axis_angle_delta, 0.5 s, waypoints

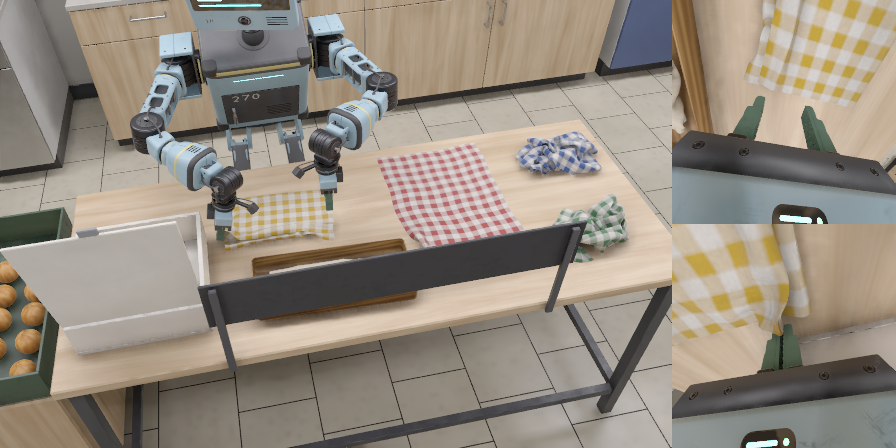R 619 -195 33, -1 -24 -97, 100 -4 0, 2. L 611 136 99, 0 0 -100, -100 9 0, 50. Base. Camera 1962 -65 1386, -69 11 -71, 19 98 -3

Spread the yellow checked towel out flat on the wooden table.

right position: 2.9 0.5 -0.3; rotation: -0.11 -0.98 -0.16 0.5; gripper: 0.0
left position: 0.0 0.0 0.0; rotation: -0.64 0.67 -0.38 0.1
base: 0.0 0.0 0.0
